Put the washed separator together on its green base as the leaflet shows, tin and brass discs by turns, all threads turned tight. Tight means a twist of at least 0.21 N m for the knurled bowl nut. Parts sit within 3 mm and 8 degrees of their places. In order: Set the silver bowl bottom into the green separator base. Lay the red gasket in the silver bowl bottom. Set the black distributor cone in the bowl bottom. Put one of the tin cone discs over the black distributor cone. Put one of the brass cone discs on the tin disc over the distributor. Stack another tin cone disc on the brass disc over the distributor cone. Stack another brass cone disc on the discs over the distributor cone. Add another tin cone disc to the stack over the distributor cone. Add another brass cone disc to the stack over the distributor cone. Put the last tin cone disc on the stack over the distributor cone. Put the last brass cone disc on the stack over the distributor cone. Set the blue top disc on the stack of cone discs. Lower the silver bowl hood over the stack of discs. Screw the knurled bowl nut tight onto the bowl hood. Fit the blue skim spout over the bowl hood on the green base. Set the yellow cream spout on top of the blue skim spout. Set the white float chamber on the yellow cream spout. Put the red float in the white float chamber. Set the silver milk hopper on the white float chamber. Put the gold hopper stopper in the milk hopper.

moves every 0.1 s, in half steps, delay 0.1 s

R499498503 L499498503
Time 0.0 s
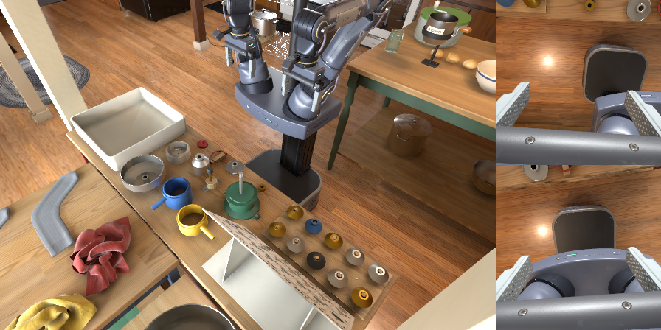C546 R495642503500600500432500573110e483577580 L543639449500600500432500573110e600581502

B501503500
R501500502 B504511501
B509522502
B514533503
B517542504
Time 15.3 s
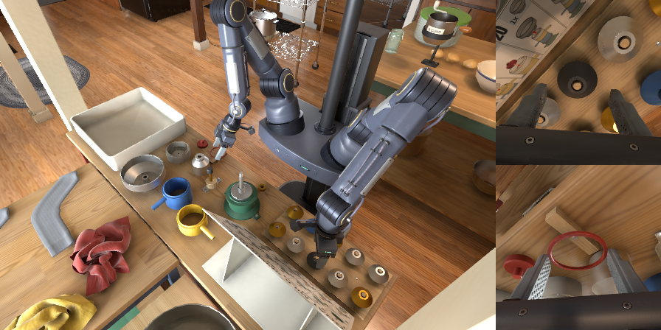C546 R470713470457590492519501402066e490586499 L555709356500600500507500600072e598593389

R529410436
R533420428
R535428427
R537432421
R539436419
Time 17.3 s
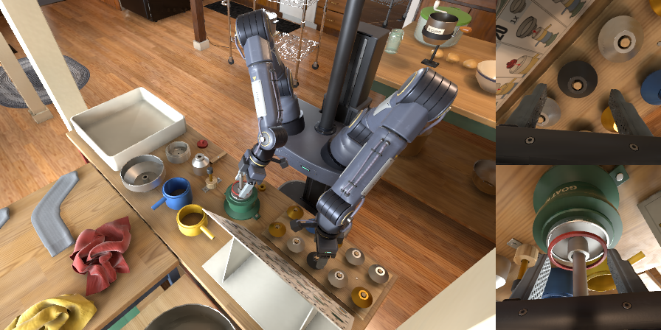C546 R495701412457590492519500402066e507591468 L555709356500600500507500600072e598593389

hold
hold
R499500503501500497500 L499512503
R499504503502500496500 L499528503
R498506501501500494500 L499540503
R501506502501500494500 L501542502
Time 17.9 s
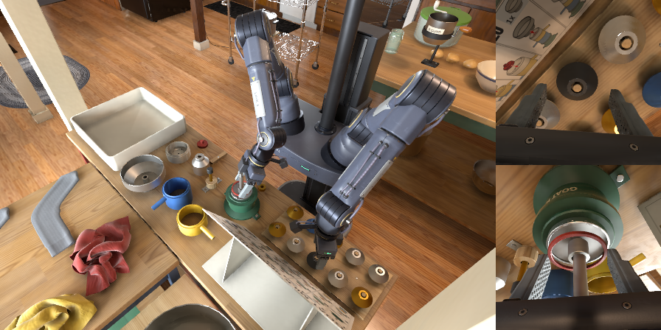C546 R495701412458591492519500402066e506591468 L555711356500600500507500600072e597594388

R501504502 L501532502
R501504502 L501522502
R499502503
hold
L499498503
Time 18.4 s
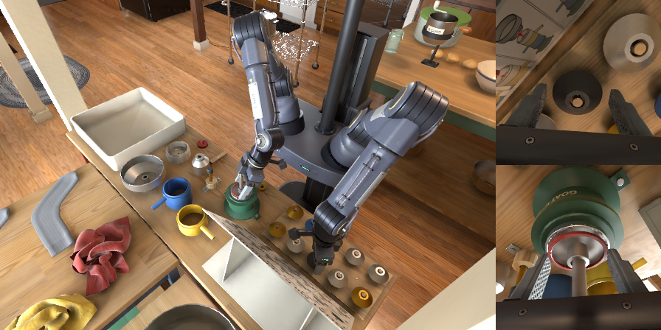C546 R495703412460592493519500402066e505592468 L555719356500600500507500600072e594598384

R499500503499500498512 L499498503500502500482
hold
R501498502500500500500
R501498502
hold
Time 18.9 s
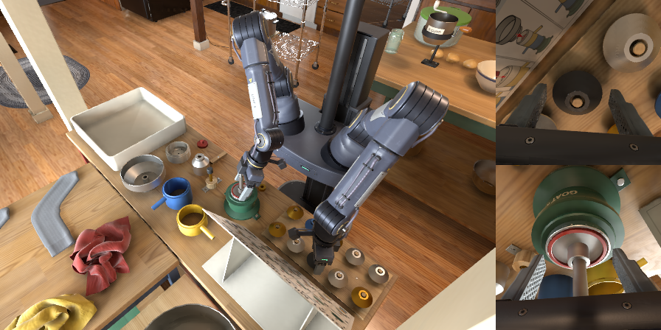C546 R495703412461592493519500402078e505592468 L555719356500600500508500600069e594598384

hold
hold
hold
L499498503499500498496
hold
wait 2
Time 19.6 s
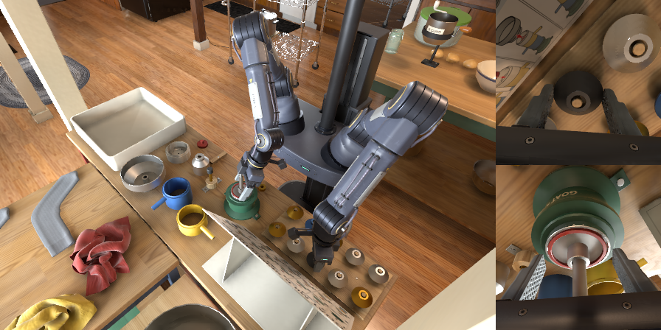C546 R495703412461592493519500402078e505592468 L555719356500600500508500600056e593598384

R487484502 L501484502
R472468505500502500508 L499464506
R451454517499506498500 L487440516
R439452535499516496500 L472428529
R433462554500538490500 L456422545
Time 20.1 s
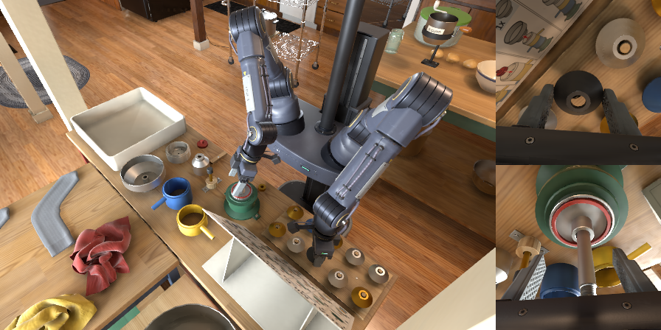C546 R488696414461592494516500401078e502590473 L554711358500600500508500600056e596594388

R437480568500562486500 L445428558
R443496576497578482500 L437438563
R447506578496586481500 L434444566
R451512580492590481500 L431448570
R454516581487592482500 L430450571
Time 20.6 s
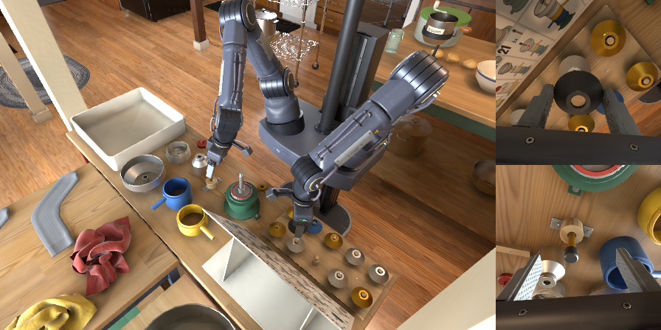C546 R473694431478597511455500411086e495588485 L538694373501600500508500600056e595587397

R456518577485590486500 L430456571
R455522575484590487500 L428458572
R455522568482586491500 L429462573501500502500
R454518564481582494500 L429464573
R463512548485566496500 L428468575
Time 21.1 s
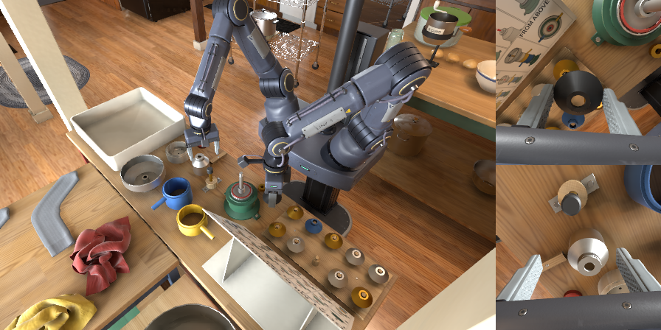C546 R460699450498600506404500471086e489587496 L519683391500600500508500600056e588586403

R474508533491544497500 L426472576
R489504515496522501500 L426478573
R497500507 L430486571
L447502554
L466514536
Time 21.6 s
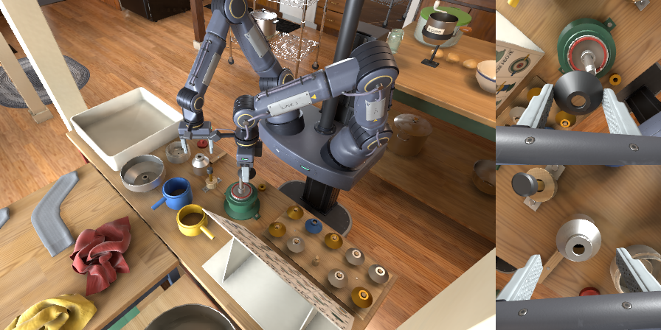C546 R455701456500600500400500499086e488587502 L500677410500600500508500600056e574587408

L486512515
hold
hold
hold
hold
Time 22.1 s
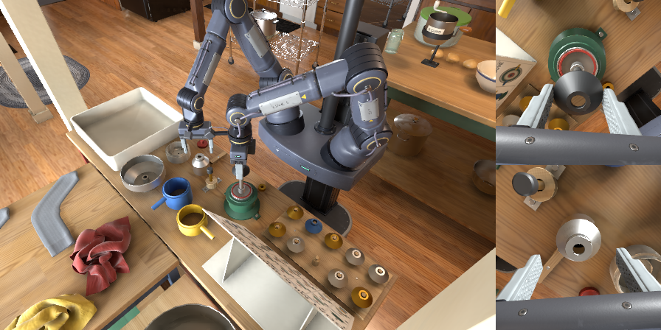C546 R455701456500600500400500499086e488587502 L497679412500600500508500600056e569589409

hold
R502498499
R503498498 L504500499
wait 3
L500508500
L500522500
L502548499
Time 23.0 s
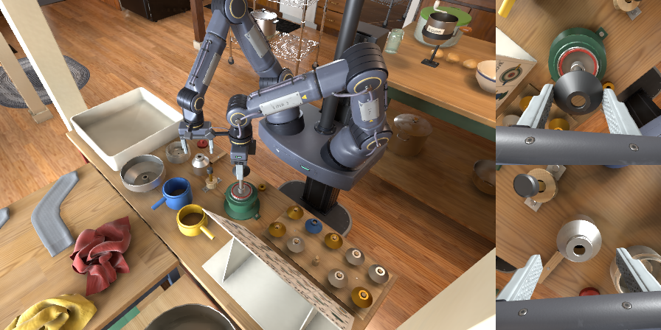C546 R456701456500600500400500499086e488587502 L497680412500600500508500600056e569589409

L502568499
L503582501
L503578501
L503560501
L503536501500500500512
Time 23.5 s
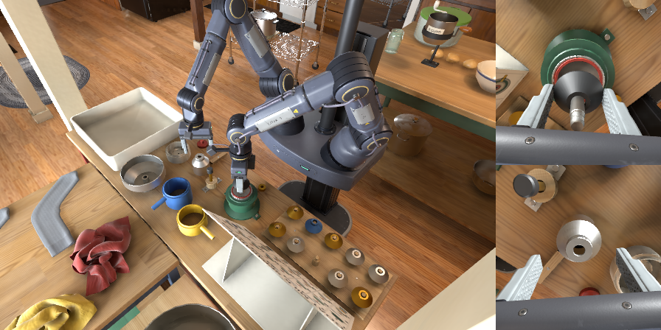C546 R455701456500600500400500499086e488587502 L497697412500600500508500600056e561594407

L503514501
hold
hold
hold
hold
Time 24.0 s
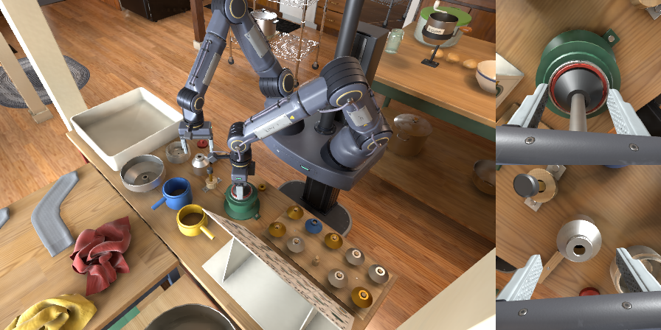C546 R455701456500600500400500499086e488587502 L497702412500600500508500600068e559596407

L518490497
L535484490498500501504
L561480472
L577484454
L582494436
L577506429
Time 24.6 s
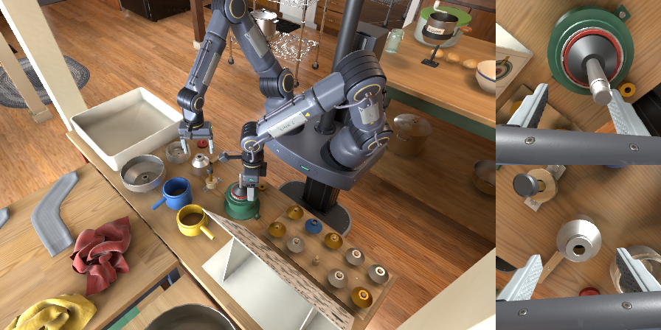C546 R455701456500600500400500499086e488587502 L508699407500600499508501600072e569591405

L575514421
L569516420
L568520419
L566524420
L566526423
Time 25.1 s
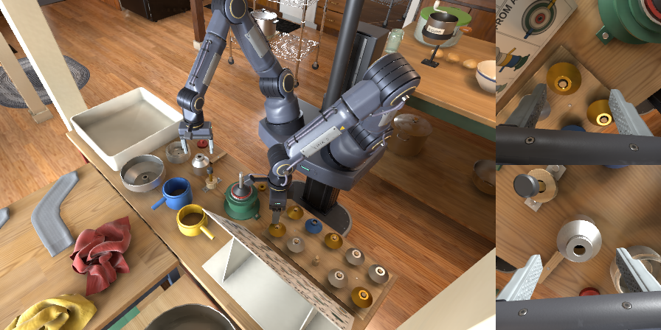C546 R456701456500600500400500499086e488587502 L527703387500600500508500600072e583590398

L565524426500498500500
L552518442
L536512460
L519506482
hold
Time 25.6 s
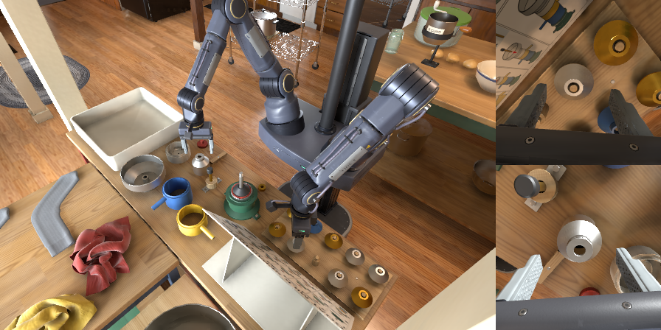C546 R456701456500600500400500499086e488587502 L541708370500600500507500600072e590592392

hold
hold
hold
hold
L499500503
hold
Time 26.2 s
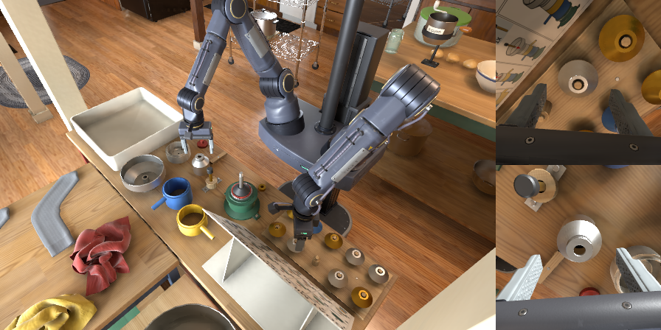C546 R456701456500600500400500499086e488587502 L542709369500600500507500600072e590592391

L499498503
hold
hold
L500514500
L500530500e487518482
L500540500
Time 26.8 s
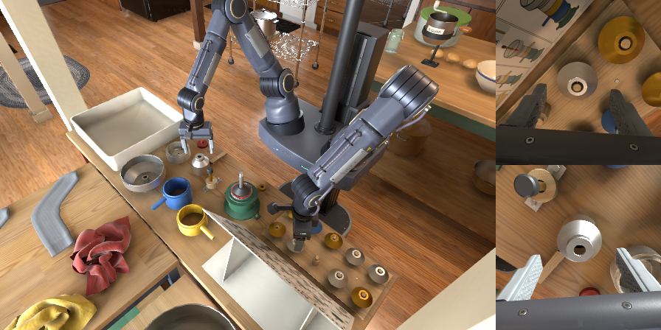C546 R456701456500600500400500499086e488587502 L541711370500600500507500600072e589593391

L501542502
L501532502
L501522502
L501510502
hold
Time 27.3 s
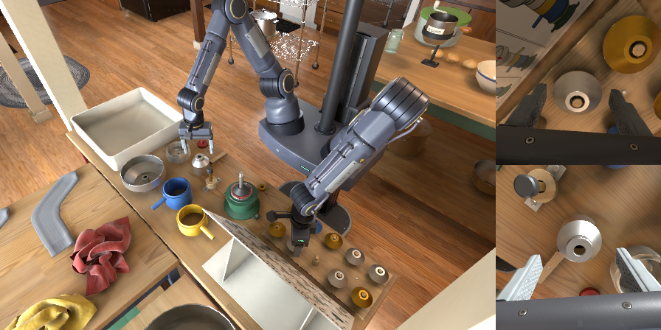C546 R456701456500600500400500499086e488587502 L541719369500600500507500600072e585597387

hold
L501498502500500500482
hold
hold
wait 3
L503496501500500500496
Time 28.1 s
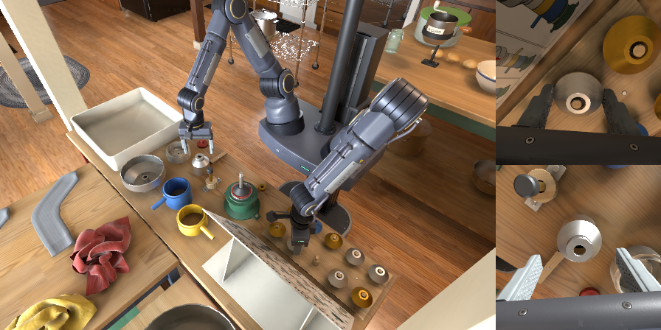C546 R456701456500600500400500499086e488587502 L541719370500600500507500600056e585597387

L501480502
L498460504
L486436515
L473418528
L458412544
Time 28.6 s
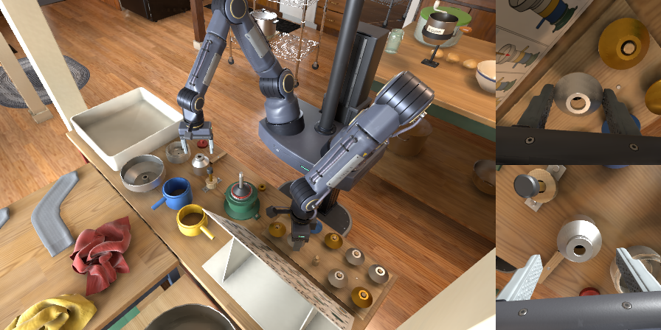C546 R456701456500600500400500499086e488587502 L540712371500600500507500600056e588594390

L447418556
L435426564
L434434566
L430438571
L429442573
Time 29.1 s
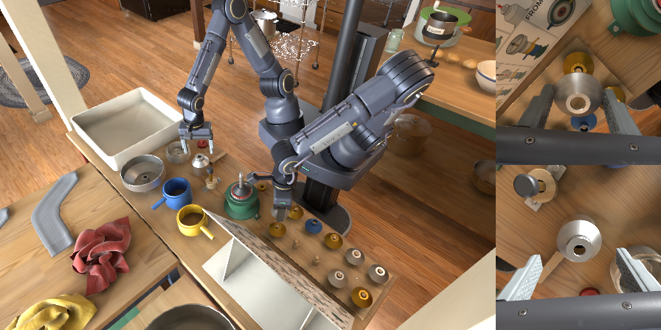C546 R456701456500600500400500499086e488587502 L525692384500600500507500600056e588587399

L426448576
L428456575
L424464577
L426474573
L444494556
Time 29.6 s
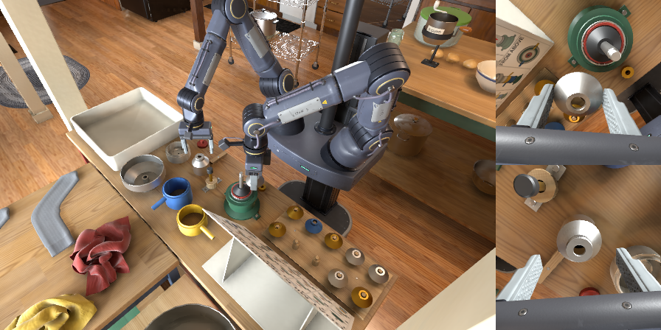C546 R456701456500600500400500499086e488587502 L506679404500600500507500600056e577587406

L466510538
L485514517
hold
hold
hold
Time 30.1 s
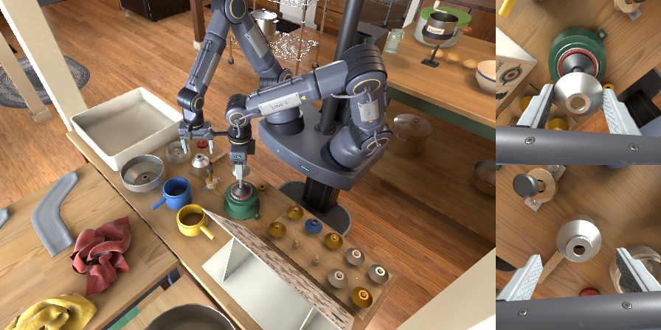C546 R455701456500600500400500499086e488587502 L497680412500600500507500600056e569589408

hold
hold
L504498499
hold
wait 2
L502508499
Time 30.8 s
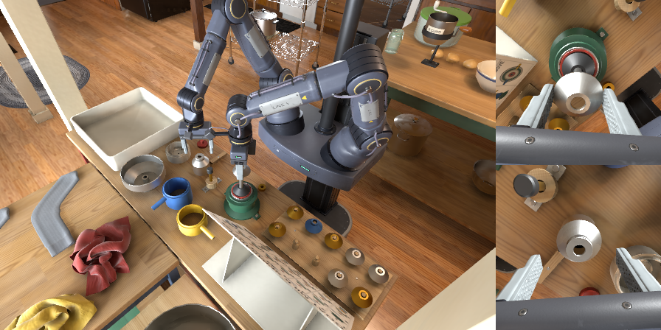C546 R455701456500600500400500499086e488587502 L497680412500600500507500600056e569589408

L500522500
L500548500
L500570500
L503582501
L503580501
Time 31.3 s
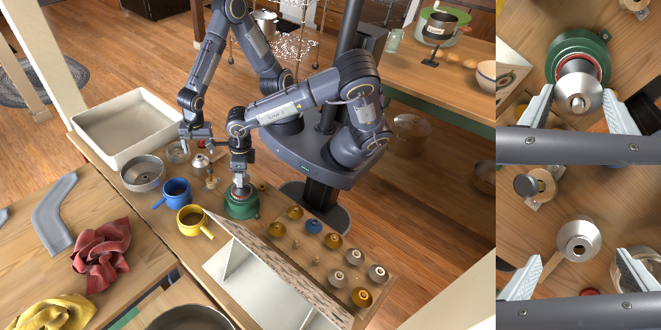C546 R455701456500600500400500499086e488587502 L497691412500600500507500600056e565592407

L503558501
L501534502500500500512
L503514501
hold
hold
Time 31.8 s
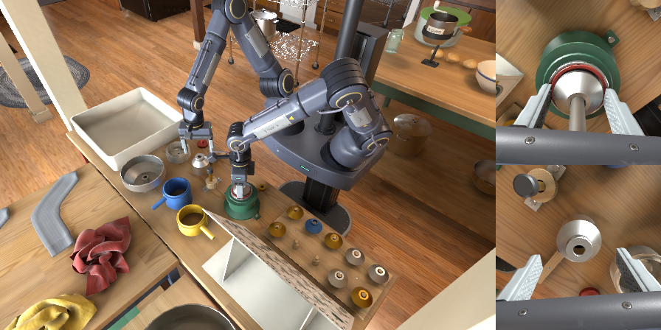C546 R455701456500600500400500499086e488587502 L497702412501600500507500600067e559596406

hold
hold
L519486496
L539476490498500501504
L563474471
L579482450
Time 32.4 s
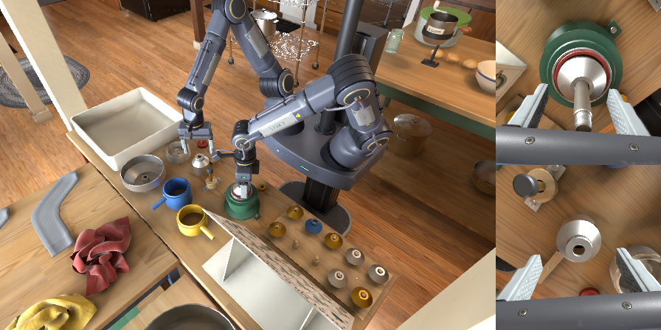C546 R455701456500600500400500499086e488587502 L502699411500600499507501600068e563594406

L582504429
L574524417
L568540412
L563544415500502500500
L552538435
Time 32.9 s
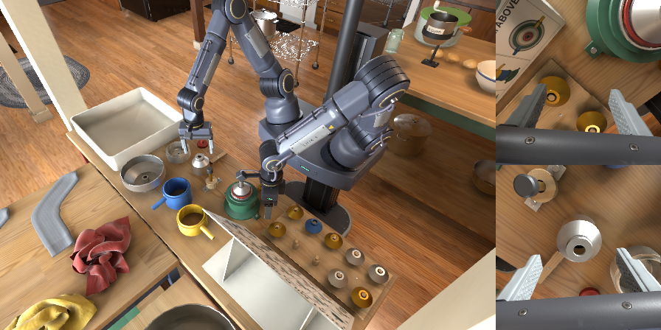C546 R455701456500600500400500499086e488587502 L521704391500600500507500600072e577591399

L538524457500500500500
L521512478
hold
hold
L501498502
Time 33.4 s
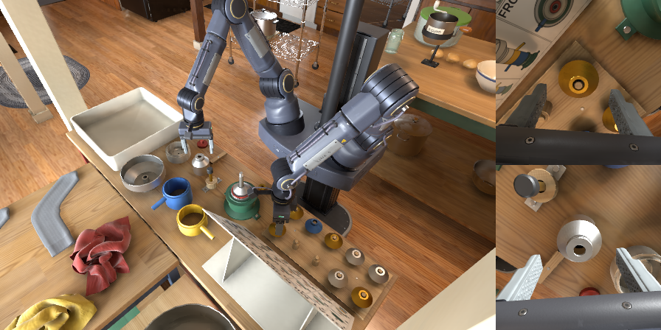C546 R456701456500600500400500499086e488587502 L527709383500600500507500600072e581593394

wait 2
L501514502
L501528502
L501540502
L501542502
L501534502
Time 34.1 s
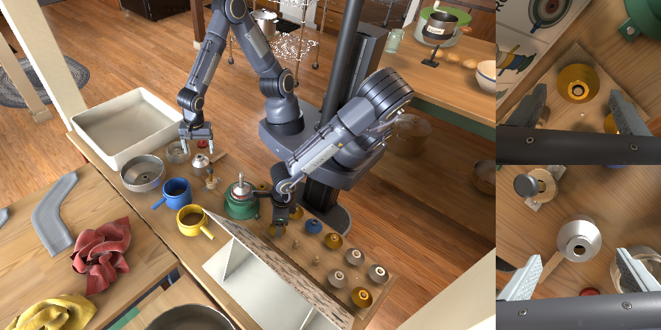C546 R456701456500600500400500499086e488587502 L527714383500600500507500600072e577595392

L501522502
L503510501
hold
hold
L500498500500500500482
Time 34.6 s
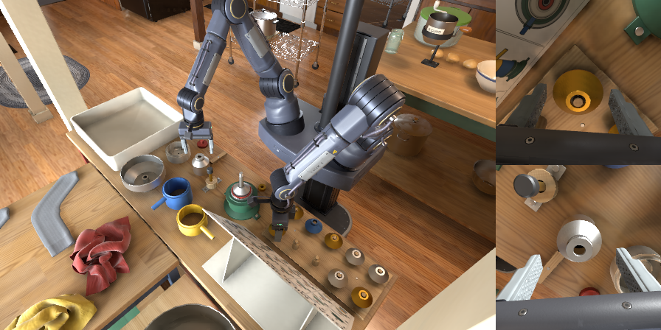C546 R456701456500600500400500499086e488587502 L528719383500600500507500600072e574598391

hold
hold
hold
hold
hold
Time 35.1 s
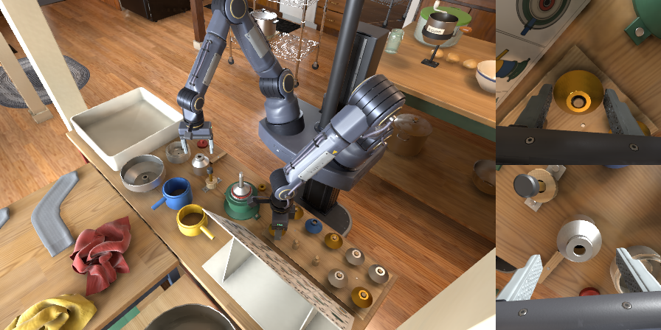C546 R456701456500600500400500499086e488587502 L527719383500600500507500600057e574598391

L501496502
L501482502
L499462503500500500496
L494436509
L487416516
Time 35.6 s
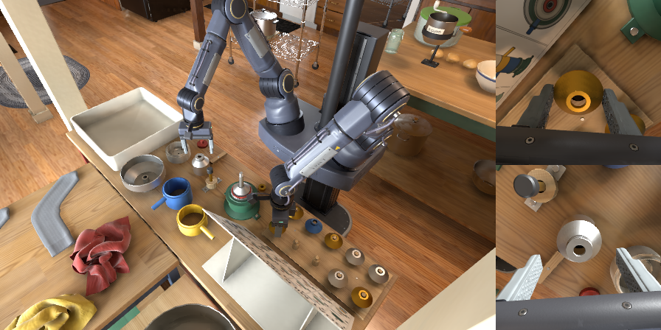C546 R456701456500600500400500499086e488587502 L527714383500600500507500600056e576596392

L475402527
L465404537
L456410545500500500500
L449416553
L442424560
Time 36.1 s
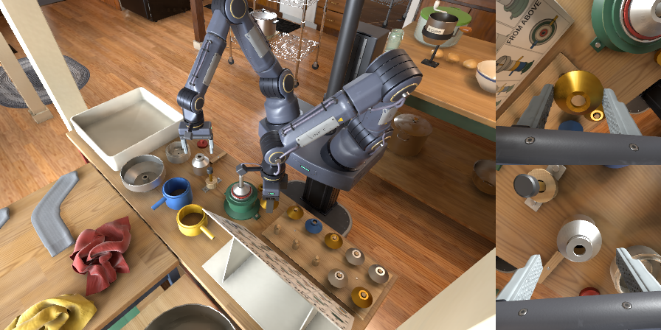C546 R456701456500600500400500499086e488587502 L518690391500600500507500600056e583588400

L434434566
L431454570
L430474571
L446496555
L460510540e461514503
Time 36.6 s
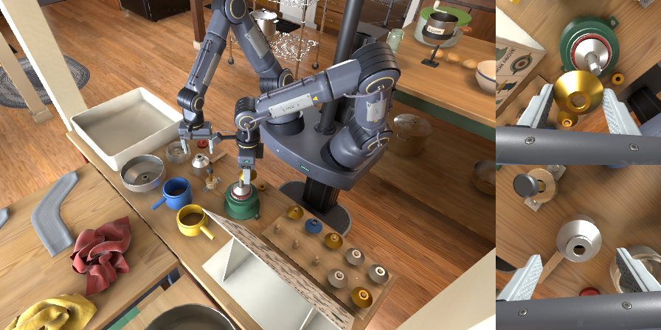C546 R455701456500600500400500499086e488587502 L501678408500600500507500600056e574588407

L482510520
hold
L503500501
hold
L503502501
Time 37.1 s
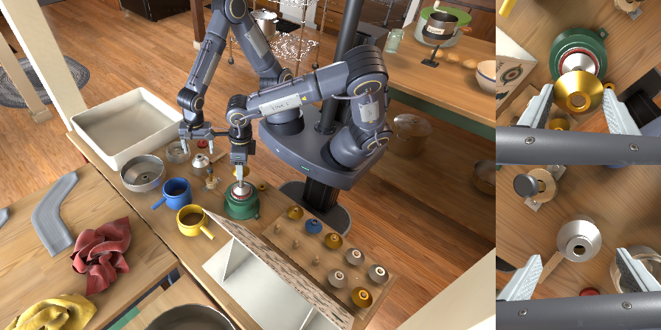C546 R456701456500600500400500499086e488587501 L497680412500600500507500600056e569589407

L503514501
L503534501
L503558501
L503574501
L503572501
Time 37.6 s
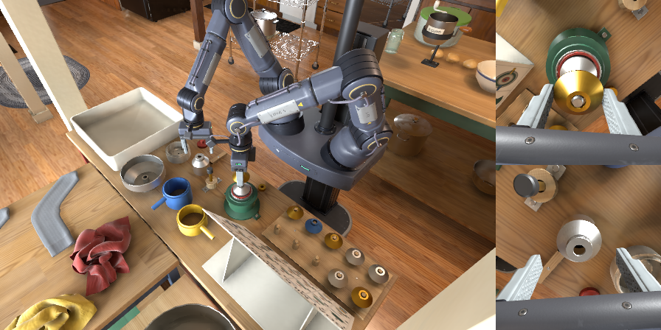C546 R455701456500600500400500499086e488587502 L497689412500600500507500600056e566591407

L503560501
L503542501
L503526501500500500512
L503510501
hold
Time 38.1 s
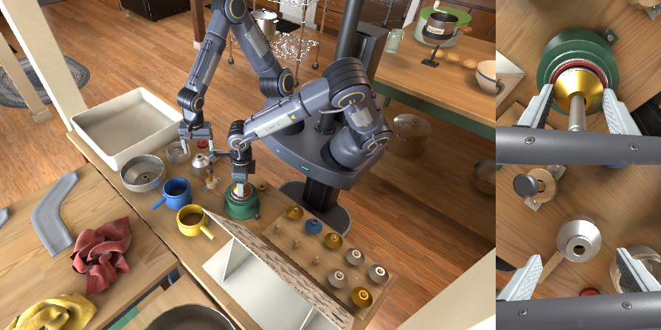C546 R455701456500600500400500499086e488587502 L497701412500600500507500600056e560596405

hold
L502498499
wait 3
L518488497
L536480489501500502504
L563474468
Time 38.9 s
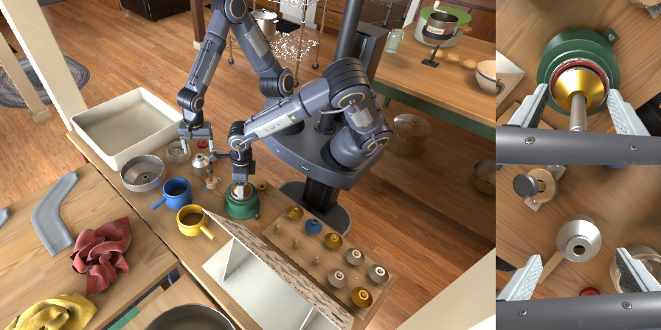C546 R455701456500600500400500499086e488587502 L498701412500600500508500600068e561595405

L579478450
L588486434
L587496425
L583504420
L581508420
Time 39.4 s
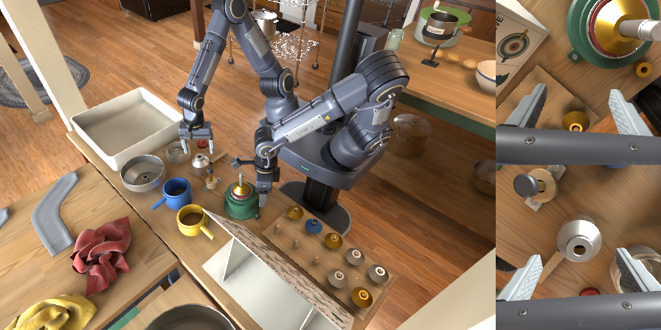C546 R456701456500600500400500499086e488587502 L517697398499600500507500600072e579589401

L578512419
L578514419
L577516418
L577516418
L572518418
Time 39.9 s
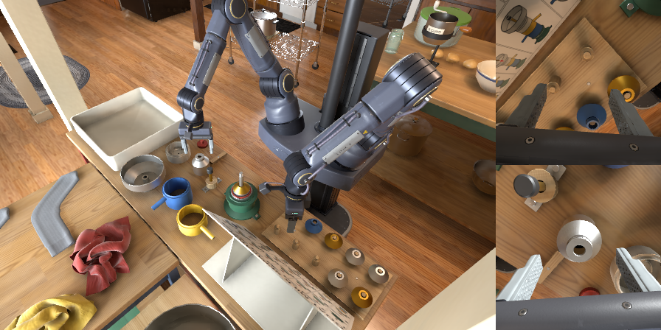C546 R456701456500600500400500499086e488587502 L538700377500600501507499600072e593589396

L572518418497500499500
L572518418
L575518419
L575520421
L573520423
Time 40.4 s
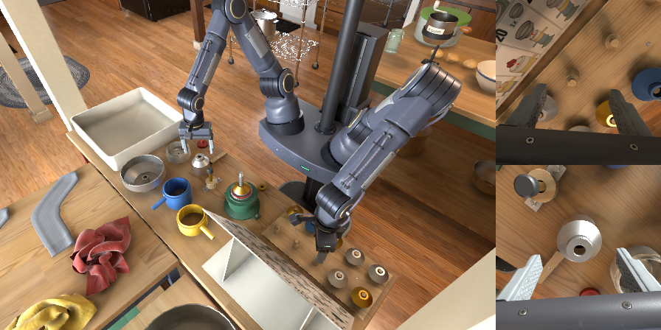C546 R456701456500600500400500499086e488587502 L556705356500600500508500600072e601592390

L558516440
L542510459
L521502481
L508498494
hold
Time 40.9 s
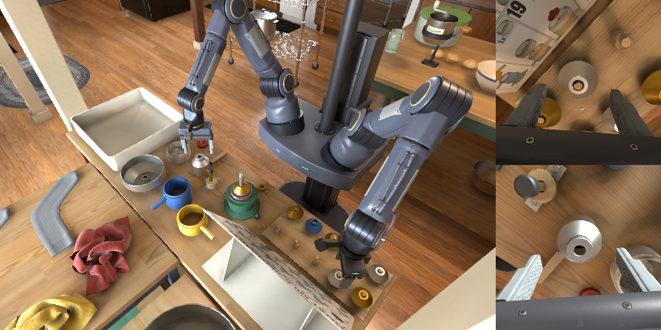C546 R456701456500600500400500499086e488587502 L570709342500600500508500600072e606596386

hold
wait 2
L499498503
L498498504
hold
hold
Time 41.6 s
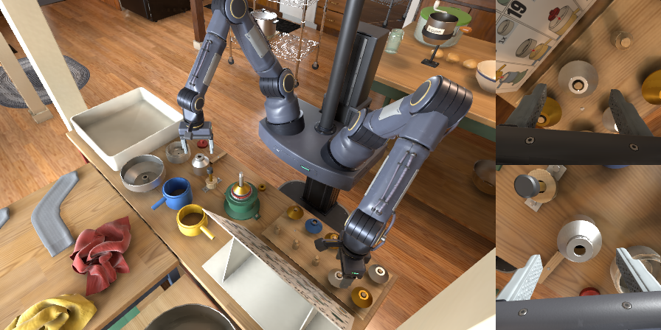C546 R456701456500600500400500499086e488587501 L569709342500600500508500600072e606595386

hold
L499514503
L499528503
L501540502
L501542502
L501534502
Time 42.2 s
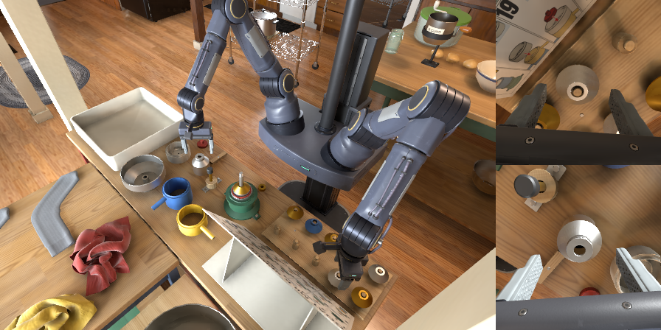C546 R456701456500600500400500499086e488587501 L569714342500600500507500600072e604598383

L501520502
L501508502
L501502502
hold
L501498502500500500482
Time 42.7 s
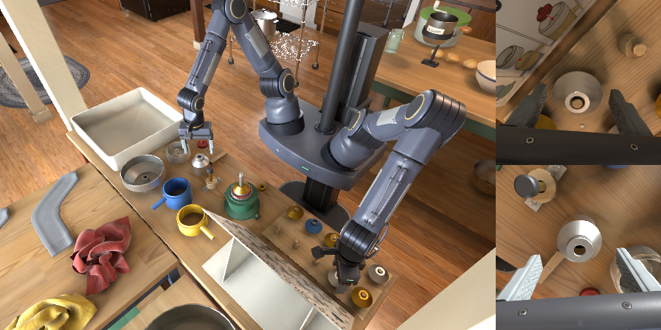C546 R456701456500600500400500499086e488587502 L569719342500600500508500600072e603600381

hold
hold
hold
hold
hold
L499490503500500500496
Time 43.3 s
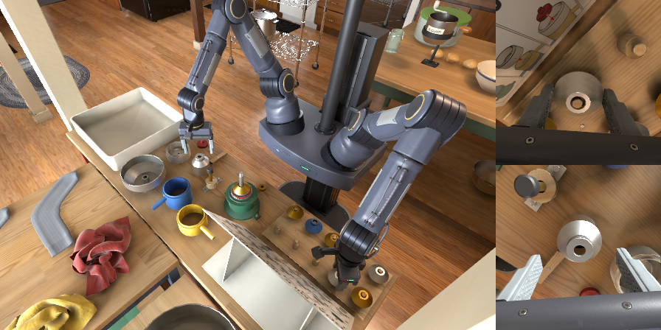C546 R456701456500600500400500499086e488587502 L569719342500600500508500600056e603600381

L499474503
L491452511
L474432525
L456424545
L442428560
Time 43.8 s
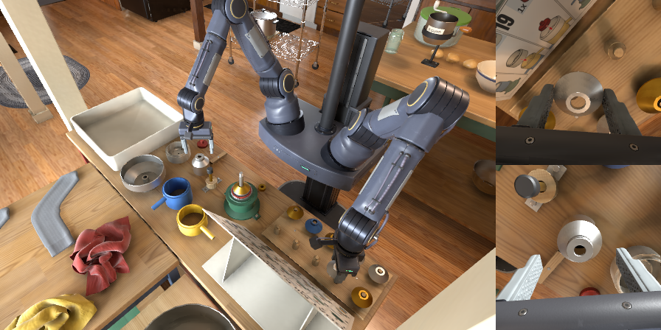C546 R456701456500600500400500499086e488587502 L565708346500600500507500600056e604596386

L433440568
L426444573
L428450572
L426454576
L424458577
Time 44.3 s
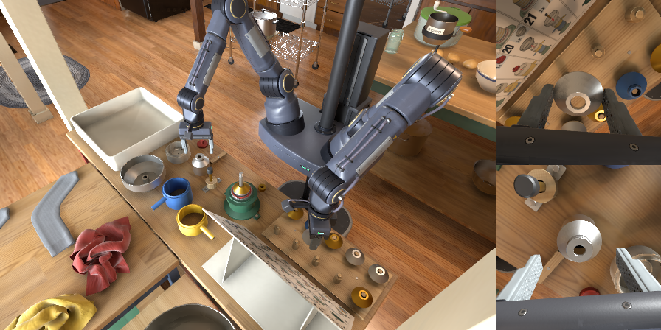C546 R456701456500600500400500499086e488587501 L547694363500600500508500600056e601588396

L423460578
L424464577
L423464578
L421466579
L421470579
